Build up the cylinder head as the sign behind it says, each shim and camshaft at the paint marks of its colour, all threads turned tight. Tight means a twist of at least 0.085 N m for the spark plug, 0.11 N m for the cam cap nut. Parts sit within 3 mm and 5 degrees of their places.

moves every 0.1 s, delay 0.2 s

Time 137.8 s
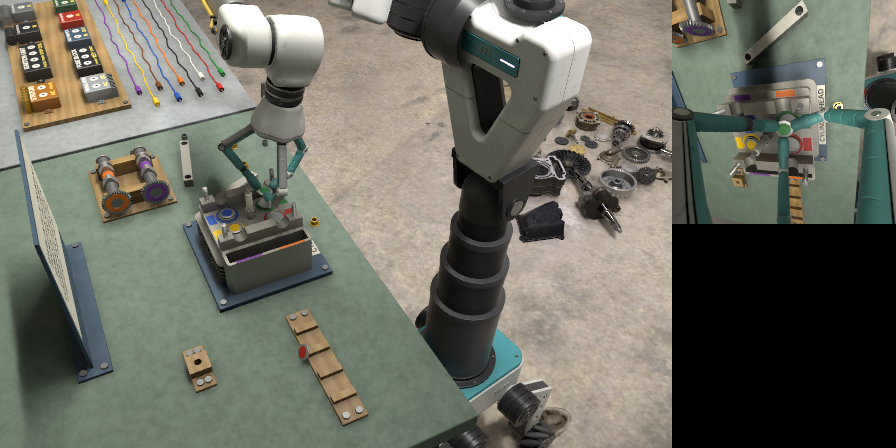C542 R470672452478597496595520478018t500486667i515508667m486508667e447592534

R502501499
R502504499
R502507499
R502509499
R502509500
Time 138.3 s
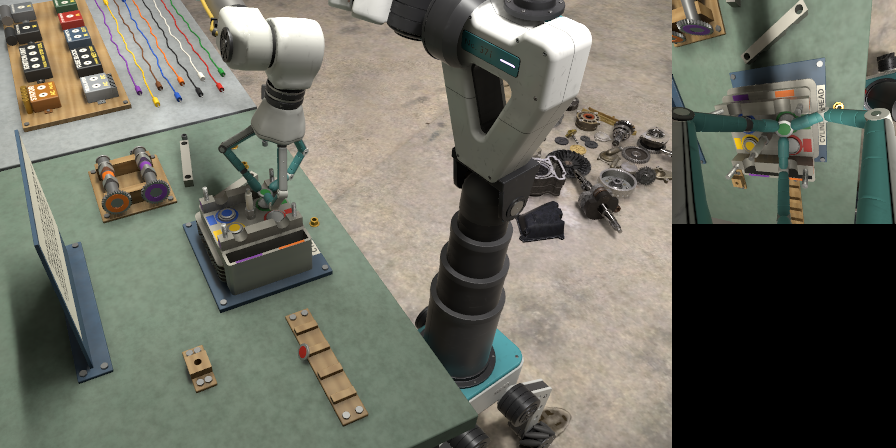C542 R470673452478597496595520478018t500486667i515508667m486508667e447592533

R502508500
R501505500
hold
hold
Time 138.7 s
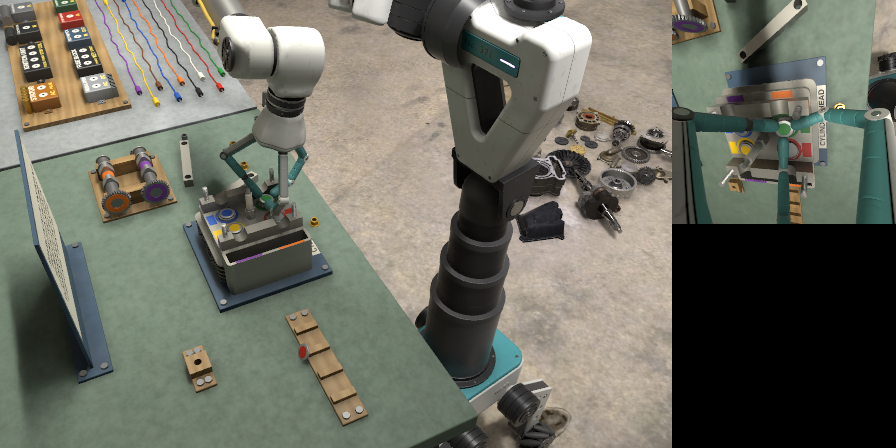C542 R470676452478597496595520478018t500486667i515508667m486508667e447594533

hold
Rt500502499i497498499m503499499
Rt500499500i499500500m501500500
Ri501500500m499500500
Rt500498500i502501500m498501500
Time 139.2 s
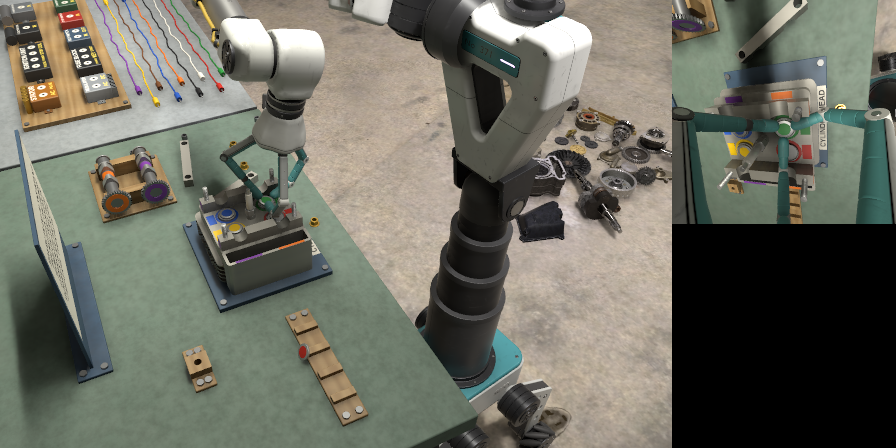C542 R470677452478597496595520478018t500486667i515508667m485508668e446594533

Rt500497500i503502500m497501500
Rt500497500i504502501m497502500
Rt500497500i505503501m497502500
Rt500498500
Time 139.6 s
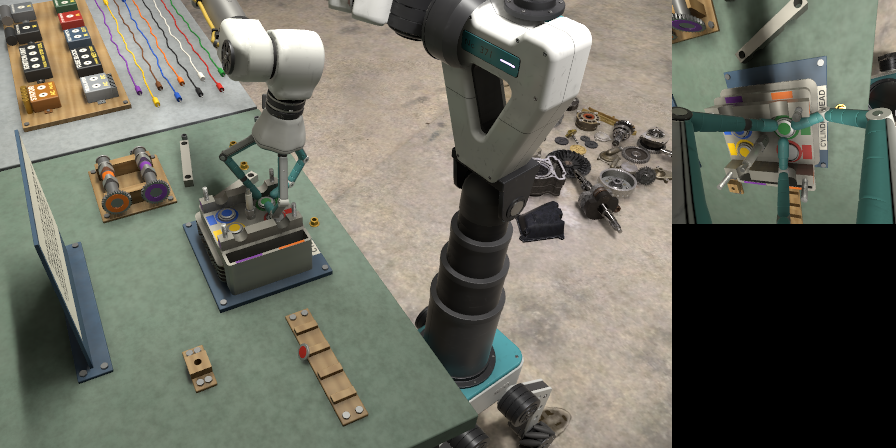C542 R470677452478597496595520478022t500484667i516509667m484508668e447594533

Ri504503501
Rt500498500i500501500
R504492500i499499500
R507478500i498498500
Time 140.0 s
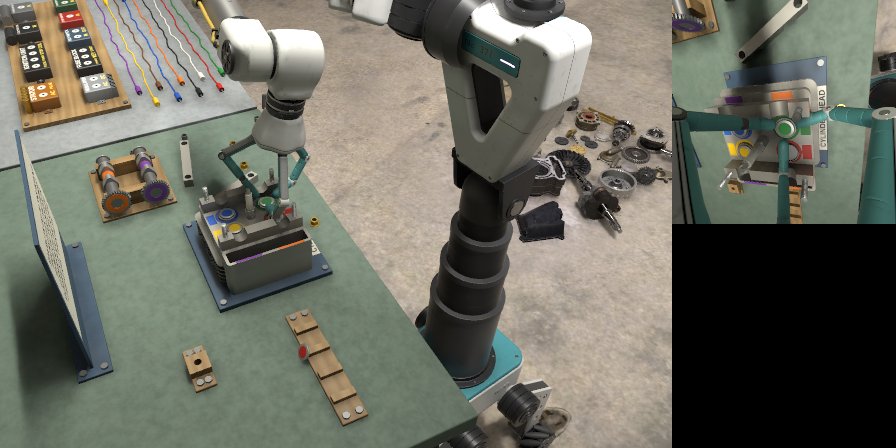C542 R470677452478597496595520478030t500481667i520511667m481510668e447594533

R511463496501495500500e504480498
R516452489504487500500i499500500
R519456477507474499500
R520469462509461498500t500499501
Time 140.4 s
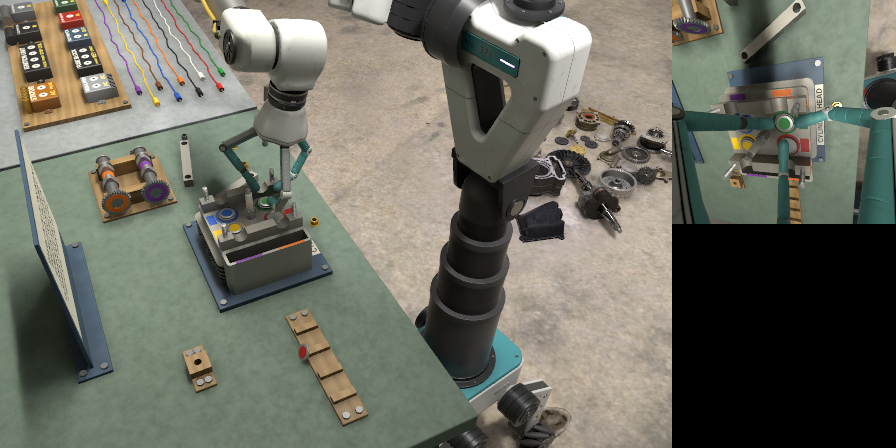C542 R471671452478597496596521480030t500479667i519510667m481510668e447592533

R518487452510451496500
R516503446510446496500
R514515445510445496500e496511447
R513520445509444496500e499512447
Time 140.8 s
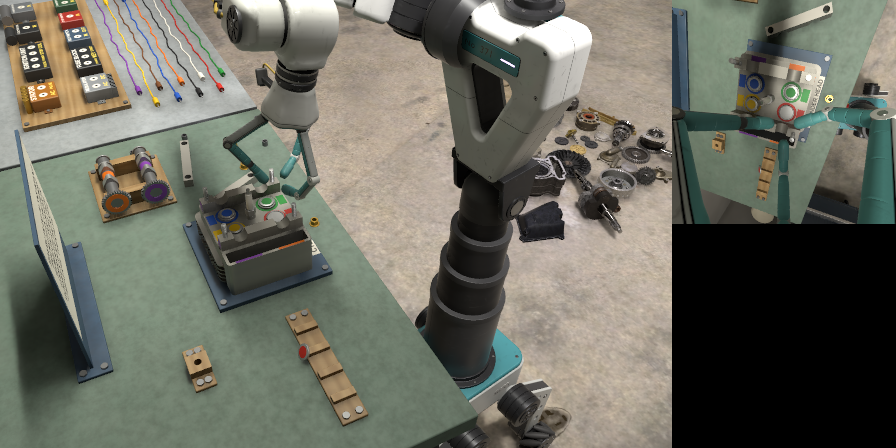C542 R477660443481598497597519512030t500479667i518511667m481510668e446585519

R512523446507444496500
R512524446506443496500
R511525447505443496500
R511526447504443496500
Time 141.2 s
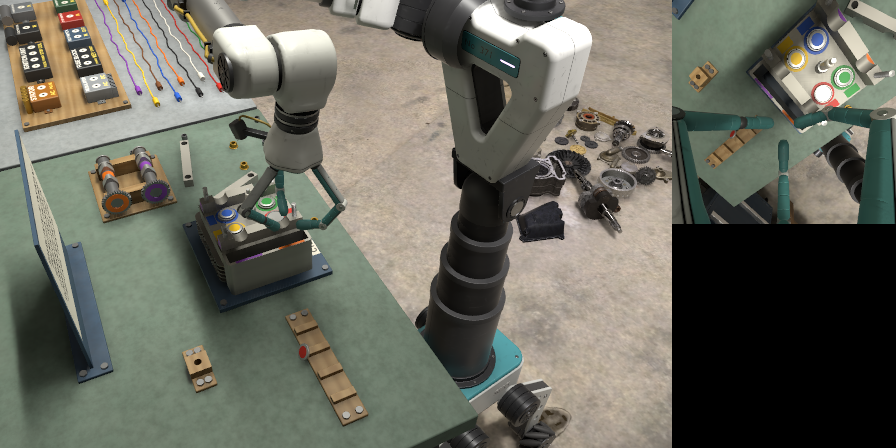C542 R482666422489599499565508576030t500478668i518511667m481510668e446588499

R511528448503444495500
R511531451502444495500
R509533459501452496500
R507534470500466497500
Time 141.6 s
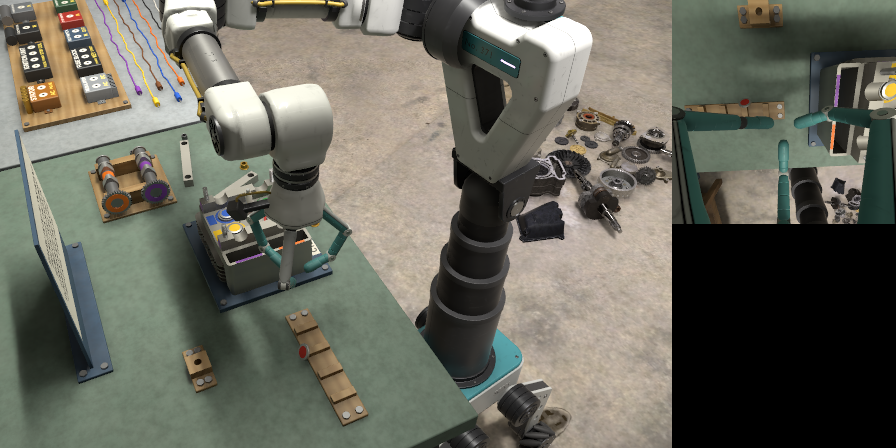C542 R485675404495600500504500600030t500478668i518511667m481510668e448596483

R504528482500480499500
R503517492
hold
hold
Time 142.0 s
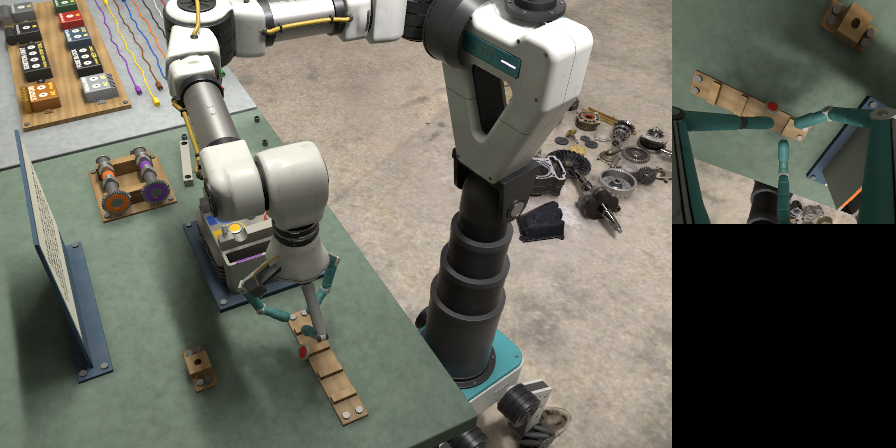C542 R488687393500600501460499592030t500478668i518511667m481510668e450605473

hold
hold
R501505500
R501511500
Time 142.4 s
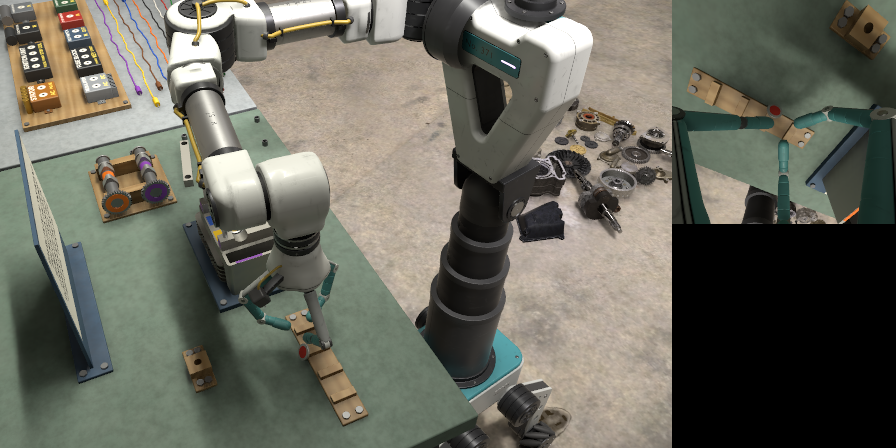C542 R488688392500600500457500590030t500478668i518511667m481510668e451606472

R501512501
R501509500
R502506500
R502504500
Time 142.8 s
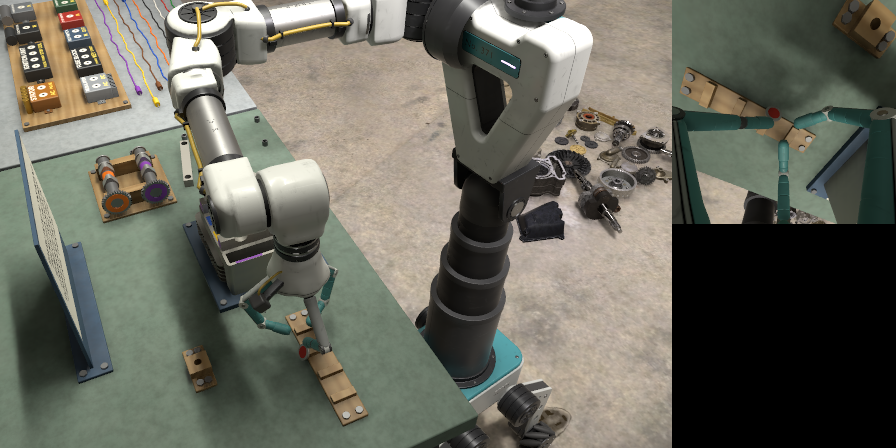C542 R488692392500600500457500590030t500478668i518511667m481510668e451607472

R502504500
R501503500
R501503500
R501502500
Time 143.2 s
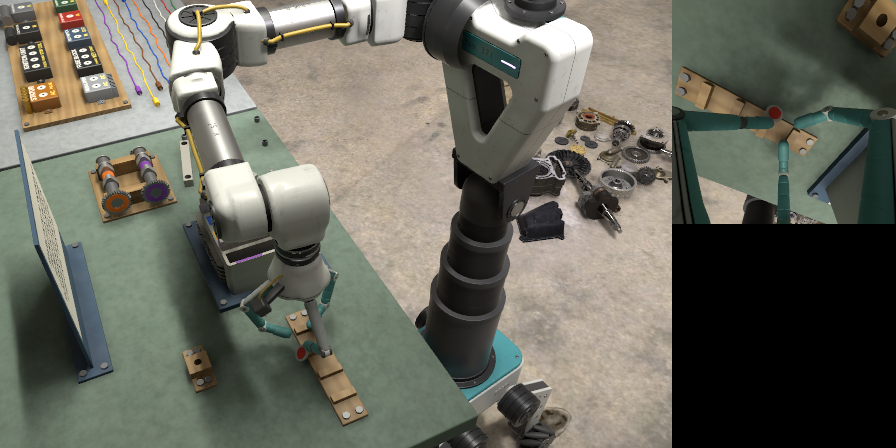C542 R488693392500600500457500590030t500478668i518511667m481510668e451609472

R500502499
R498500498
R497500498
R497499498
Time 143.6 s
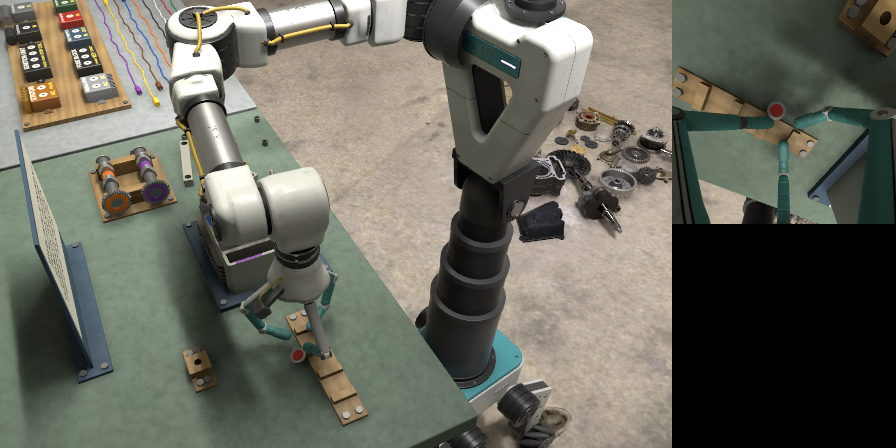C542 R488695392500600500457500590030t500478668i518511667m481510668e451609472

R498497498
R500493499
R501486499
R501481500e499488502
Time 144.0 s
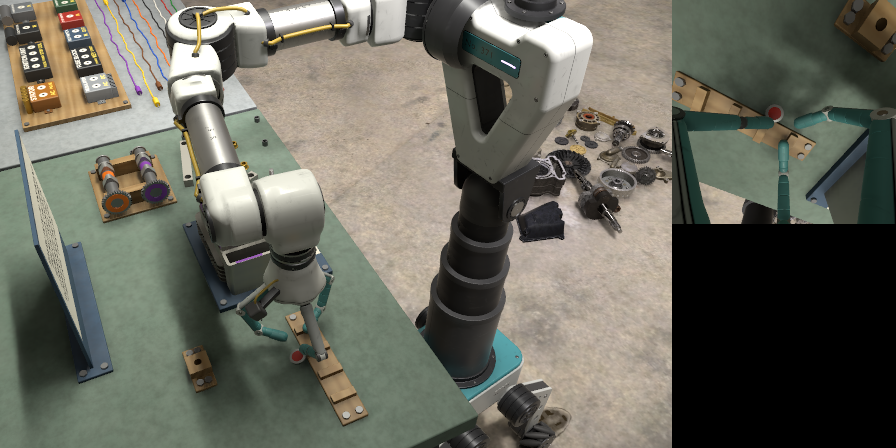C542 R486694392500600500457500590030t500478668i518511667m481510668e451609472

R501484500
hold
hold
hold
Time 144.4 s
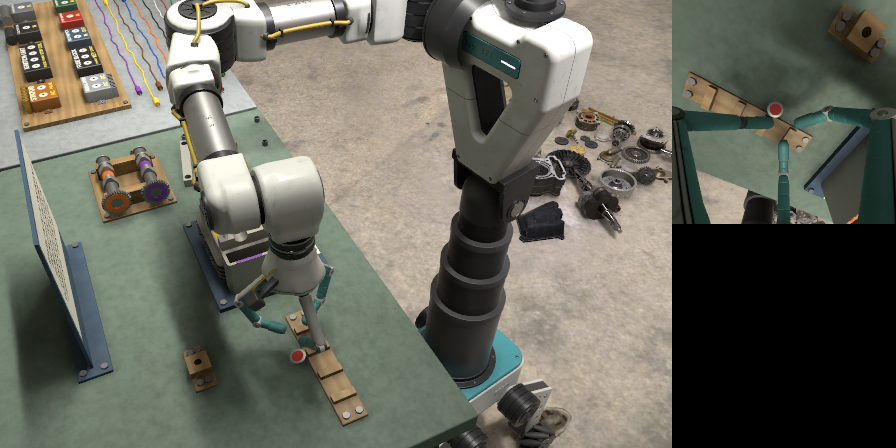C542 R486689392500600500457500590030t500478668i518511667m481510668e451606472

hold
R501489498t500502499i498499499m502499499
R500480495501499498500t500504498i495497498m505498498
R496484486504494488500t500501499i499499499m502500499
R493496479508489478500t500500501i501500501m500501501
